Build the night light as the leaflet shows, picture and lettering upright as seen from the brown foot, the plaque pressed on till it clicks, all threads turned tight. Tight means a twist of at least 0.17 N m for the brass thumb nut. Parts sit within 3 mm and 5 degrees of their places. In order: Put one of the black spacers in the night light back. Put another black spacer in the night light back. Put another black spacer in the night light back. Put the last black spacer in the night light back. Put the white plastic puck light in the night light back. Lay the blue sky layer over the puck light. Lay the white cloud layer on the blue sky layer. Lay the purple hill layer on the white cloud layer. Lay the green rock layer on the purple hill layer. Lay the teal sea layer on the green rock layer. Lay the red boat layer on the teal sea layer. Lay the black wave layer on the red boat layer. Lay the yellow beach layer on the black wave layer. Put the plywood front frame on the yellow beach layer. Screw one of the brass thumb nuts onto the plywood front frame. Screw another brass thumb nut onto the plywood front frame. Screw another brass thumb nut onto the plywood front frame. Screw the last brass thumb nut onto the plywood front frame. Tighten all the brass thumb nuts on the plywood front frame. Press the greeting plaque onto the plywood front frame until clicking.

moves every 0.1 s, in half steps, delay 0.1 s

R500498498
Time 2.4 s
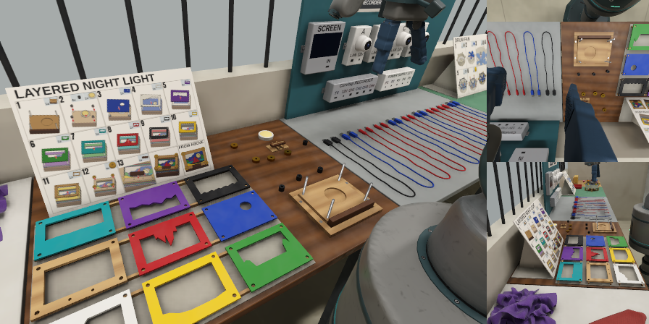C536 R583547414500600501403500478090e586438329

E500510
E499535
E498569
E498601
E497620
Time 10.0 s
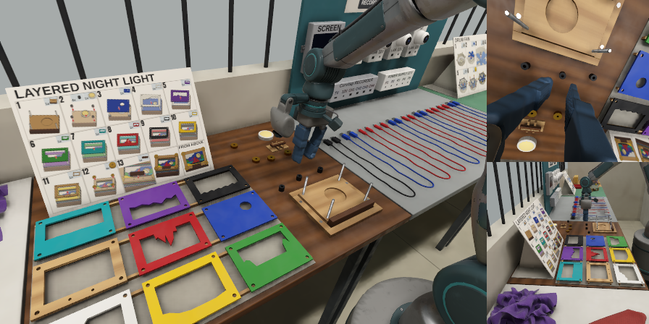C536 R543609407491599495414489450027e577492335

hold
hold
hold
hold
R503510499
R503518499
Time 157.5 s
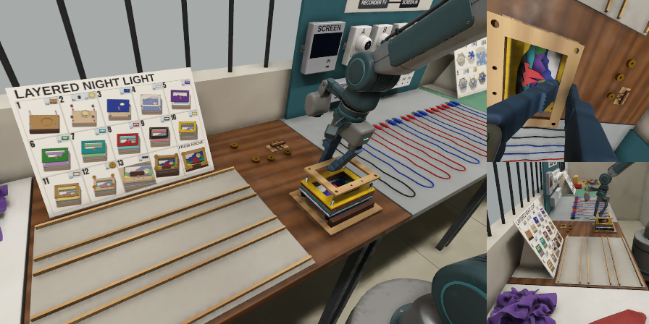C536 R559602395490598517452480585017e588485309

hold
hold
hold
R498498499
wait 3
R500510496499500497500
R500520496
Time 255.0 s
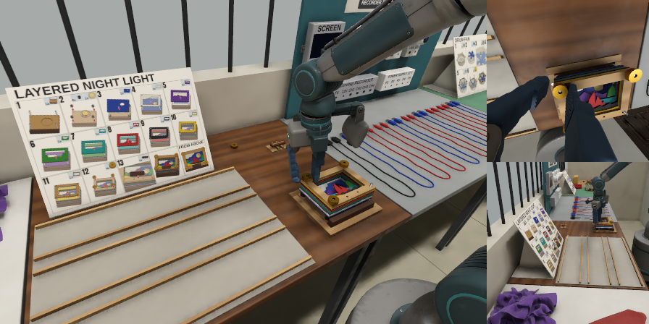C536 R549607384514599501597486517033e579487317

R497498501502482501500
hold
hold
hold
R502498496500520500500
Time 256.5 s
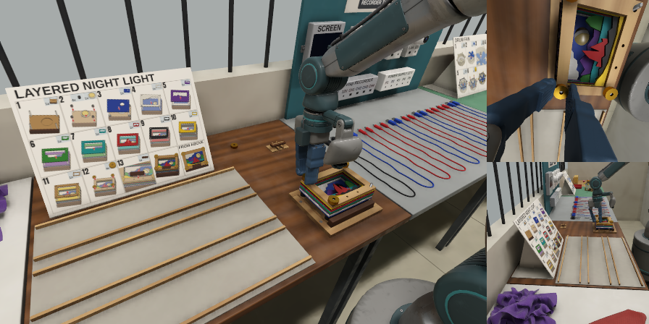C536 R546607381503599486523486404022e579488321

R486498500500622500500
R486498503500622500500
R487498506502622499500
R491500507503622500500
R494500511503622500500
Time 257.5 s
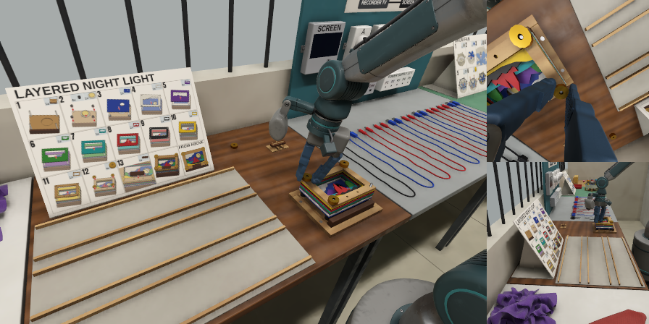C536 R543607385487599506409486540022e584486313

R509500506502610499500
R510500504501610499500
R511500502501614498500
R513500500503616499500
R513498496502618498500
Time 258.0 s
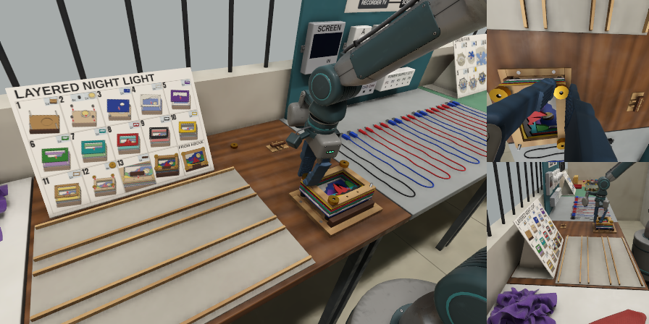C536 R545607387498599514488486598022e583486312

R514498495502618498500
R509498495501586497500
R505498497502538499500
hold
hold
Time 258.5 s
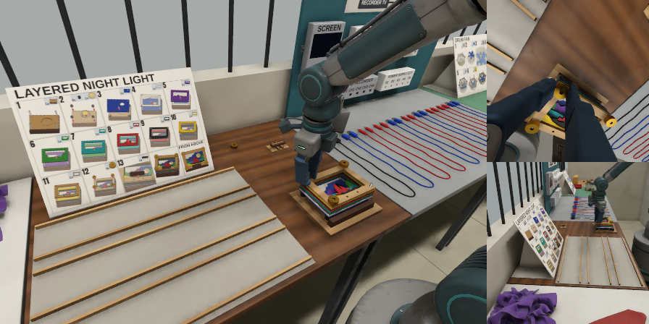C536 R547607386509599510563486576022e581486314

R502498499502500499511
hold
hold
hold
hold
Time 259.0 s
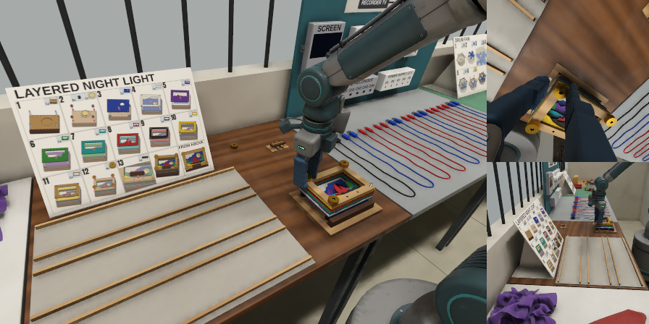C536 R547607387510599511563485576033e581486314

R503496500
R503494500
R503494500
hold
hold
R500474500
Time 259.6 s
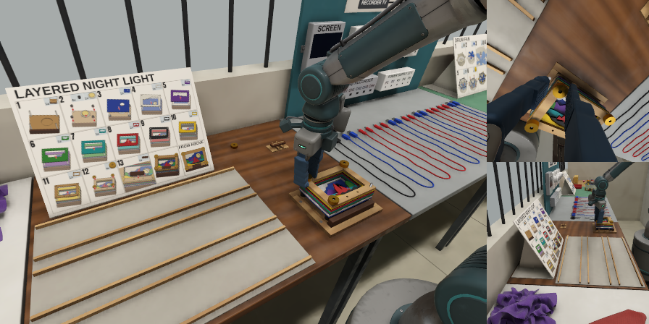C536 R548607387510599511563485576033e581486314

R497454505500496500504
R475458529498476501500
R451478558498452501500
R431498582500434500500
R421508591500424500500
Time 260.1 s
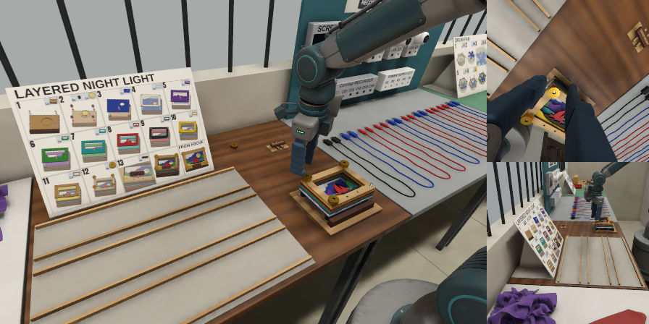C536 R542599393507599512549486586037e580487316

R416514595500420500500
R415514597500420502500
R415512597500420504500
R415512596500418504500
R416514595502418502500
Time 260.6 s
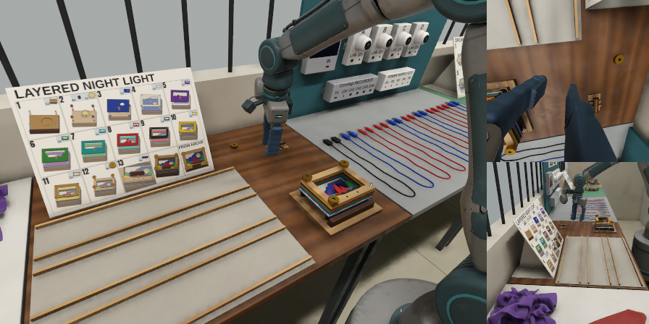C536 R520603419499599513481487597037e566497337

R417514595501420503500
R420512593501424503500
R426514585502430504500
R449528560501450504500
R472540532501472504500
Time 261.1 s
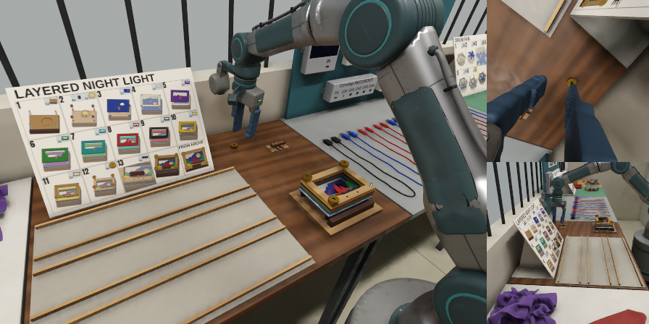C536 R499607443491599508422488561037e553517359

R491530511502488503500
R499512503
hold
hold
R502498499500500500500
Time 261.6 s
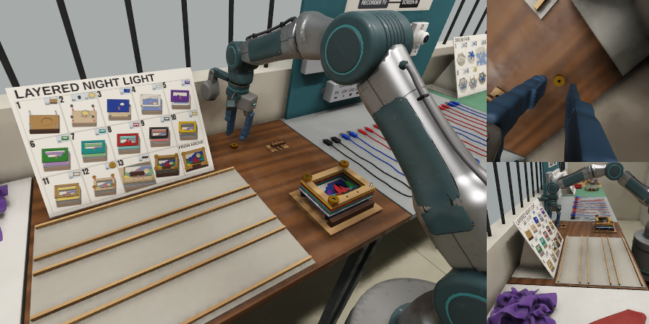C536 R495613448488599507415486550037e550523364

hold
hold
R501516497
R500534496
R501544495
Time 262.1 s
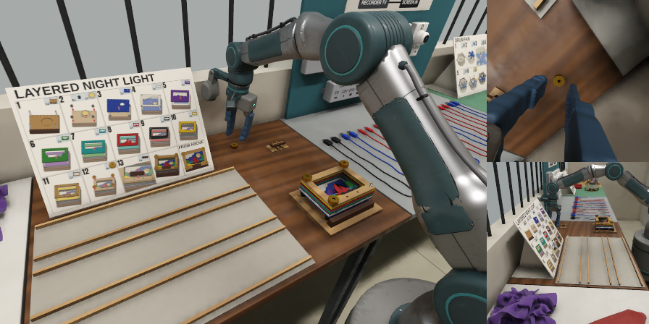C536 R495614448488599507415486550037e550524364

R502538496
R504530495
R503520498
R503508498
hold
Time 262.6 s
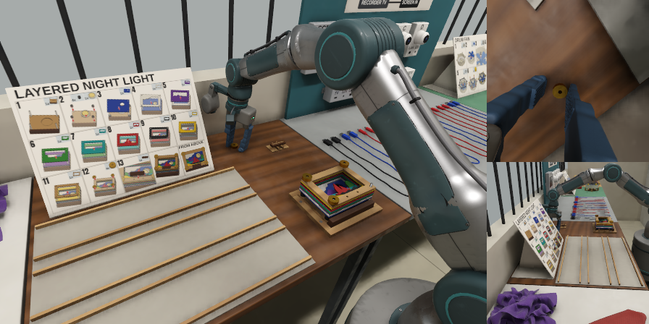C536 R495624447488599507415486550037e549526366

hold
R502500499500500500463
hold
hold
hold
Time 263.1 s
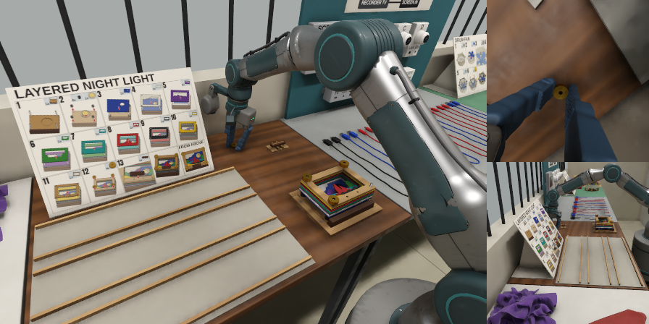C536 R495625447489599507415487550022e549527366

hold
hold
R503474498
R506452494501496502500
R524444481501476502500
R544456468500450500500
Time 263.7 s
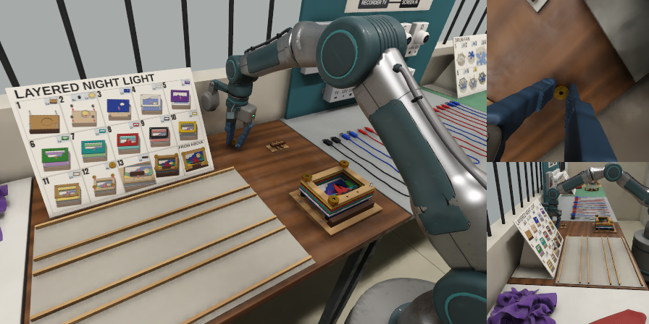C536 R495620447488599507414486549022e550524365

R565464455498428501500
R575472443498414501500
R583476438498408500500
R582476437498406498500
R583476438498406498500
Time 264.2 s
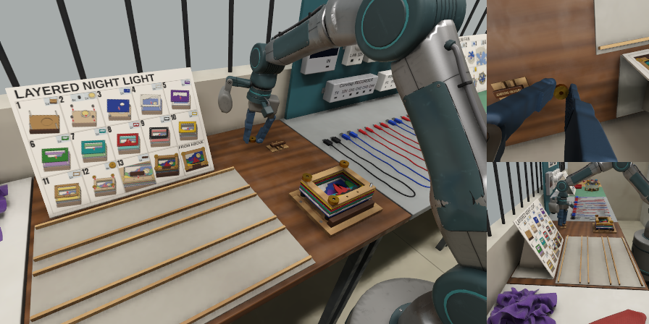C536 R511612435485599500402485487022e561510357

R584478438496406499500
R586478439496406498500
R583478440498406499500
R583476439499406499500
R585476440497406499500
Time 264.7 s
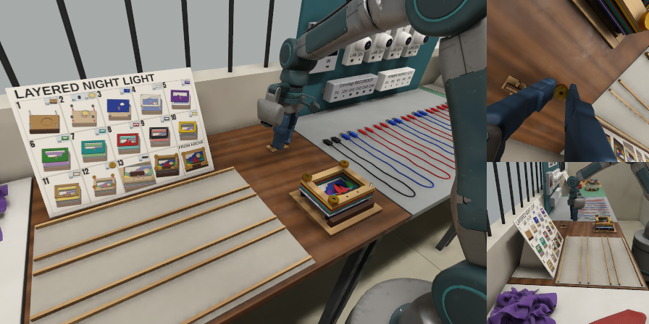C536 R533607419491599489446486417022e571500347

R585476440497406499500
R585478441500406498500
R585478441500406498500
R585476443498406498500
R585476444499406498500
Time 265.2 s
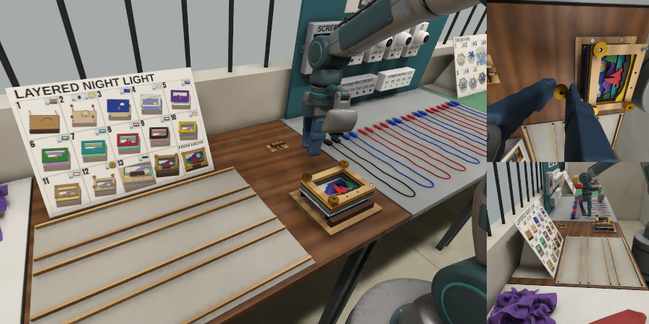C536 R555601403502599487528487405022e580492333

R584476443499406497500
R584478442500406497500
R583478445499408499500
R579478446499412498500
R574482451499418498500
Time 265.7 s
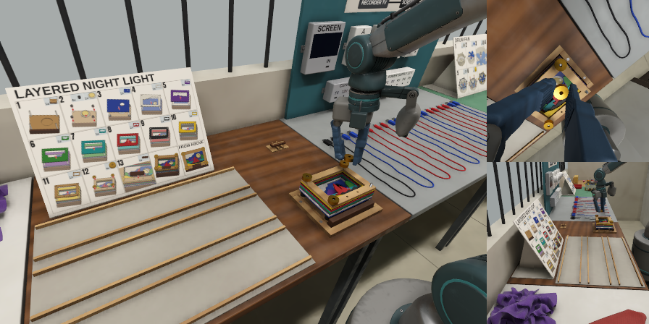C536 R576596389512599494590487459022e588486312

R554500462501438498500
R534516478500460498500
R516518490500482498500
R504508496500494500500
R500502496
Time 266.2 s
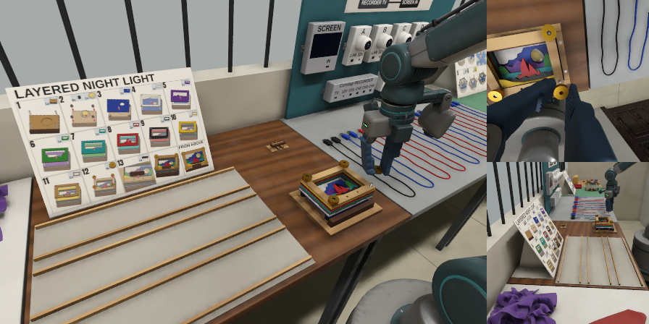C536 R589597381514599500599486506022e592484300

hold
hold
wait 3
R498498500
hold
hold
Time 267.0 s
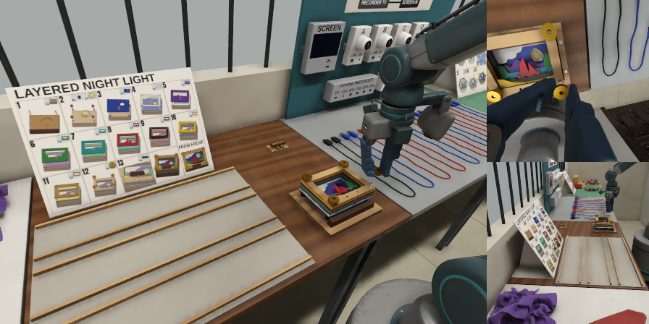C536 R589598381514599500599486506022e592484300

hold
R500510498
R500522498
R500530498
R500528498
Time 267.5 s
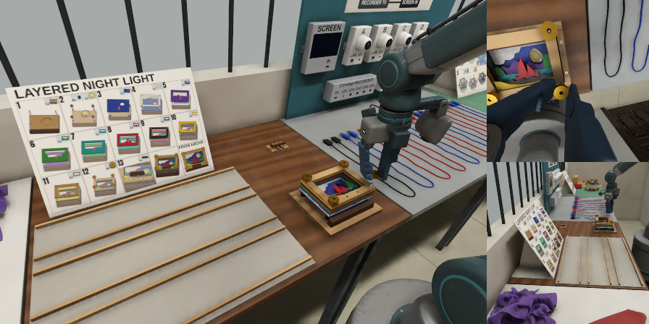C536 R589601381514599500599486506022e591484302

R500522498
R500514498
R500510498
R500508498
hold
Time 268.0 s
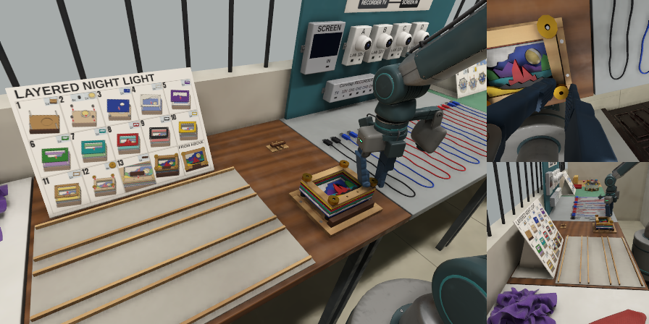C536 R589606381514599500599486506022e591485306

hold
R498500492500550500500
R497500488500600500500
R493500486500622498500
R490500486499622498500
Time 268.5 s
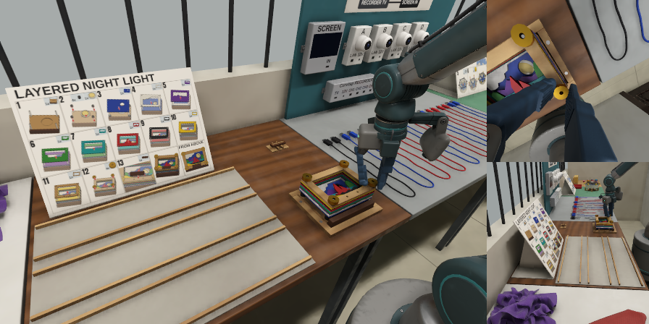C536 R588606379513599494591486462022e591485308

R489500488501624497500
R486500491500624497500
R485500494500624500500
R484500498500624500500
R484500499500624500500
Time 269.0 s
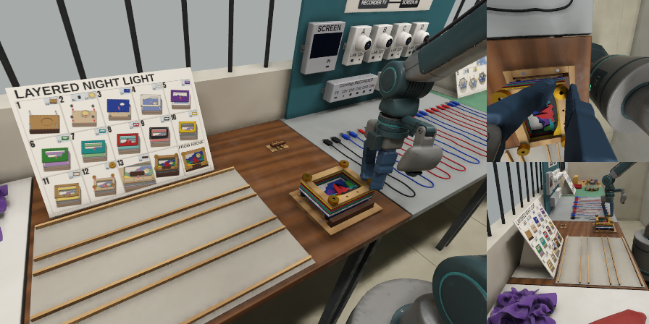C536 R586607377500599486505486401022e591485311

R484500503500622500500
R485500506500622500500
R486500508500624500500
R490500509500624500500
R492500511500622500500
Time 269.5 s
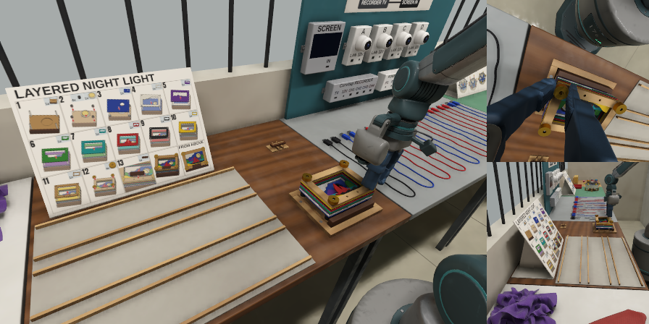C536 R583607379487599493413486452022e592485309

R495500513501622498500
R498500512500624498500
R501500512502622500500
R505500509502618499500
R507500508502616499500
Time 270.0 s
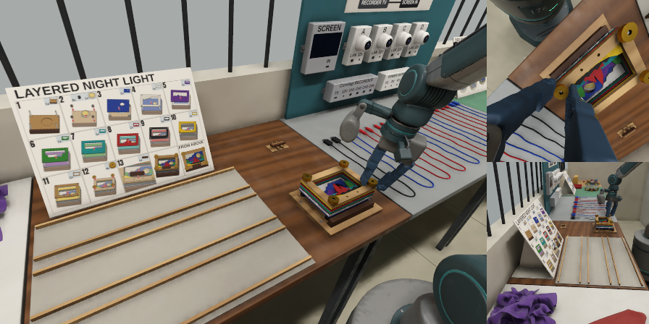C536 R583607382489599508419486557022e592484303

R508500506502614499500
R510500503500612500500
R511500501500612500500
R511500499500612498500
R510500494502612498500
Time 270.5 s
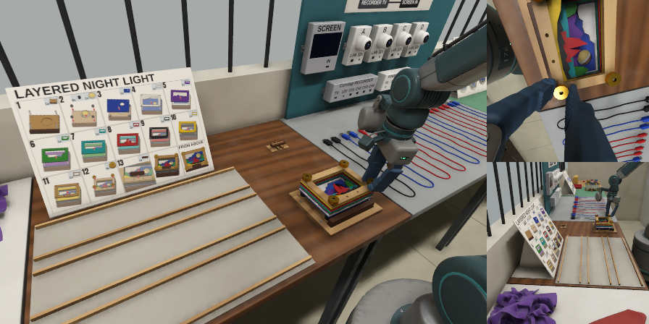C536 R586607384501599514506486599022e592484300

R511500492502614498500
R509500490502620499500
R508500490502604499500
R504500493501558499500
R501500496501520498500
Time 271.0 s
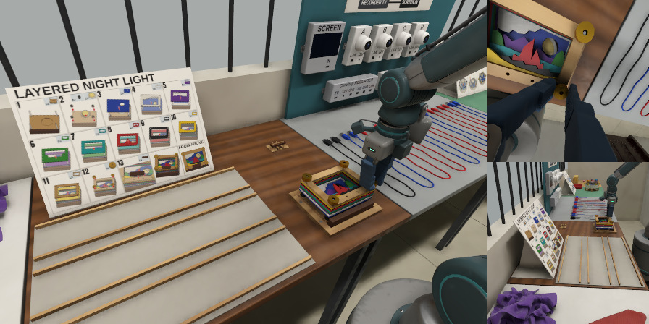C536 R588607382512599507585486551022e591484303

hold
hold
hold
R499500497499500497511
hold
hold
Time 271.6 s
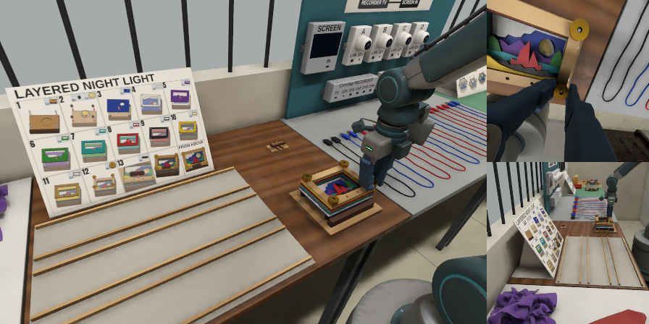C536 R588607382513599506586486549026e591484304

R499500497
R497500501500482500500
R496498507499438502500
R494496510501400503500
R491496508502388501500
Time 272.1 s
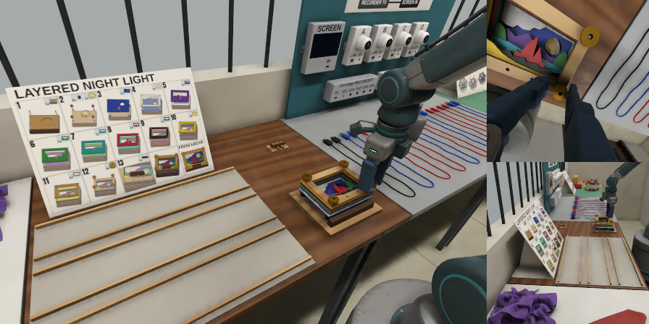C536 R588607383510599509569486571033e591484304

R486498505501388502500
R484498503501388502500
R485498500500388502500
R486498495500388502500
R485498492500388502500
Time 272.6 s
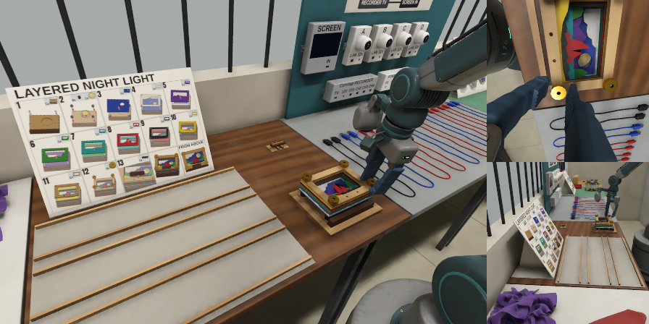C536 R584607385497599514475486596033e592484301

R487498489499388502500
R490498486499386502500
R491498486501382501500
R493498483501380502500
R498498479499378503500
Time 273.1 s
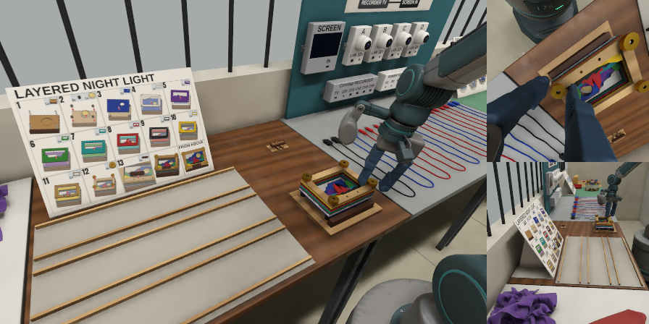C536 R582607382487599506408486536033e592484304

R503498481498378500500
R505498484500378500500
R509498484499378502500
R512498486499378502500
R515498490500378500500
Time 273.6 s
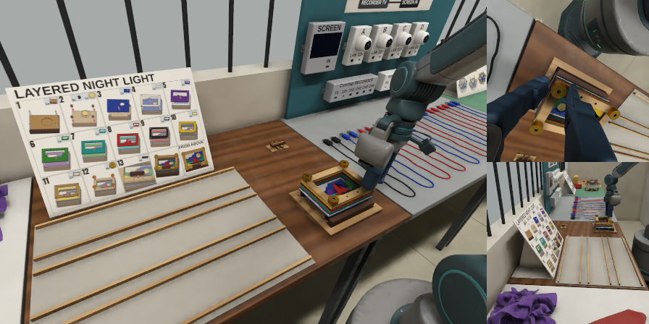C536 R583607378490599490435486425033e592485309

R516498491500378500500
R517496495500378500500
R516498502500378500500
R516498503500378500500
R515498507500378500500
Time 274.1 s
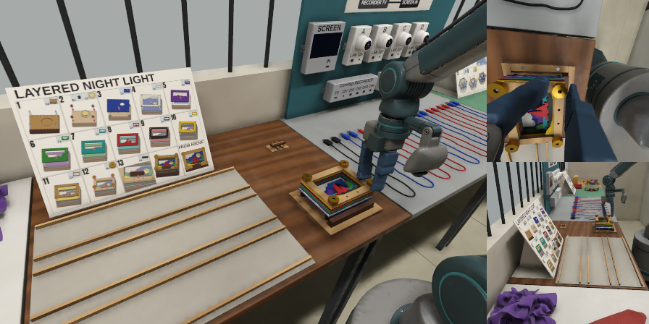C536 R587607377505599487540486409033e591485310

R513498510500378500500
R508498512500378500500
R500500514500378500500
R498500511500406500467
R499498506502454500500
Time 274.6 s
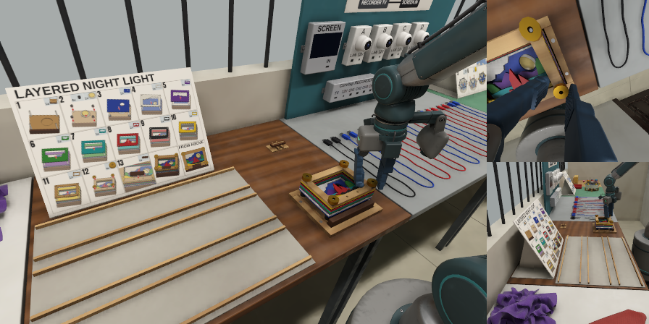C536 R589607380514599498599485495033e591485308

R498498502502488500500
R498498498
hold
hold
R498498494500528502500
R497498490500574500500
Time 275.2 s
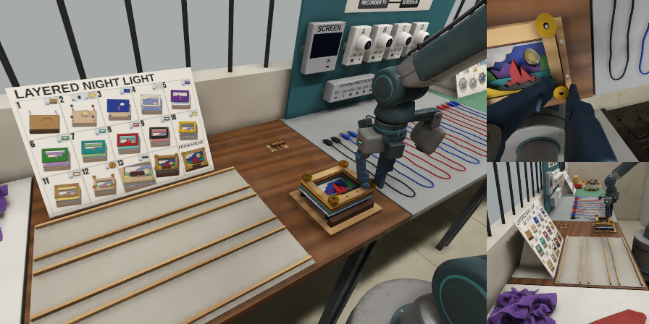C536 R589607381515599500599485506022e591485307

R496498486500610500500
R492498487502622500500
R490498487501624497500
R487498489499624498500
R485498492500624500500
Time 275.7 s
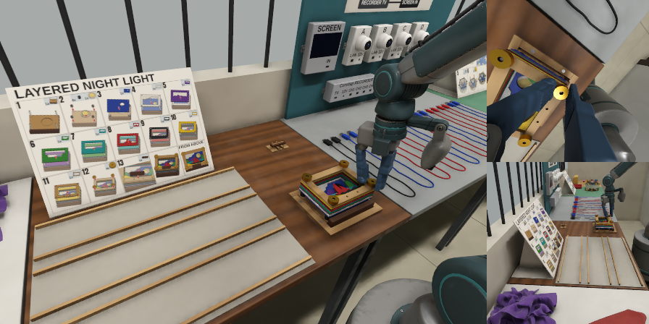C536 R588607378509599490566486426022e591485310

R484498496500622500500
R484498498500622500500
R484498501500622500500
R487498504500622500500
R487498505500622500500
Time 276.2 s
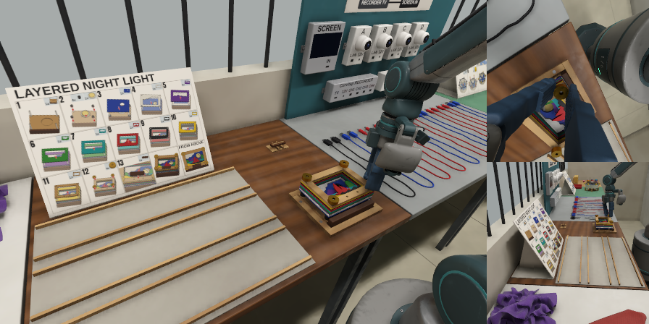C536 R584607378494599487461486409022e592485311

R489498508500622500500
R491498511500622500500
R494498511501622498500
R497500512501622498500
R500500510500620500500
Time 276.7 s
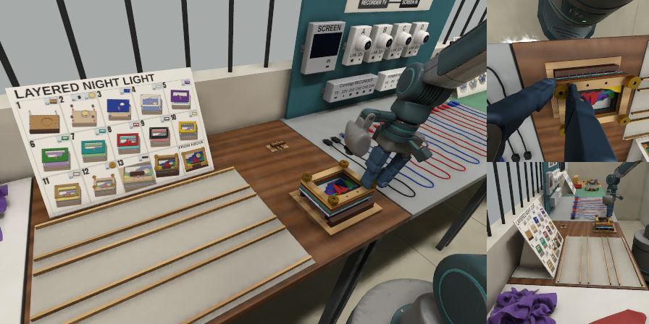C536 R582607381486599500401486495022e592485306

R504498509500618500500
R506500508500616500500
R506500505502614499500
R509500503500612497500
R509500501501610498500
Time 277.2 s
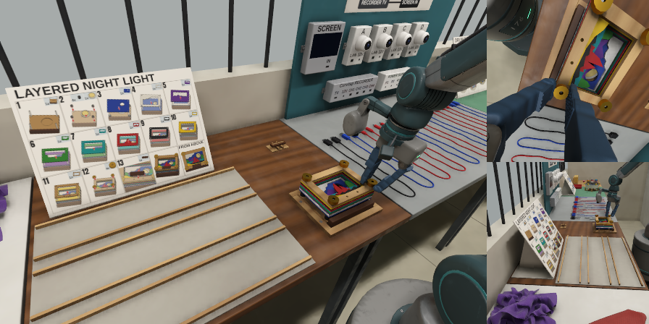C536 R584607383493599512449486585022e592484301

R511498500501610498500
R510498497500612498500
R510498493502612498500
R510498491501614498500
R508498489501616497500
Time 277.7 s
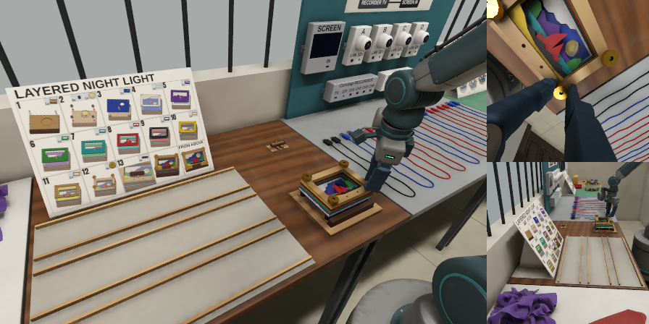C536 R587607383507599512546486588022e592484302

R504498492502582499500
R501498496501534498500
hold
hold
R498498499501500498511
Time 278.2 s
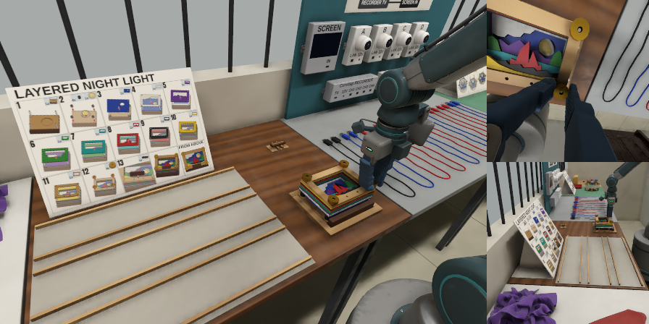C536 R588607382512599507586486548022e591484304

hold
hold
hold
R499498497500494500500
R496498503500460500500
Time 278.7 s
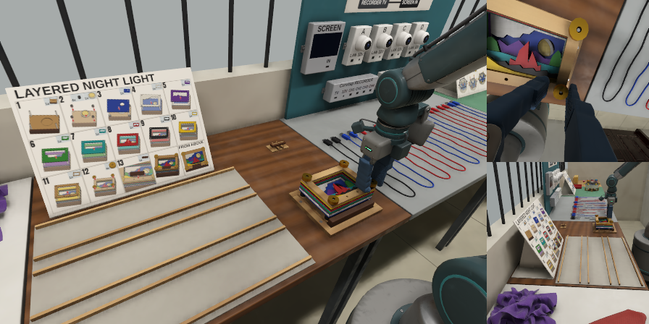C536 R588607382513599507587486548033e591484304

R495498509500416500500
R493498510500390500500
R490498507500386500500
R486496504501388502500
R485498499501388502500
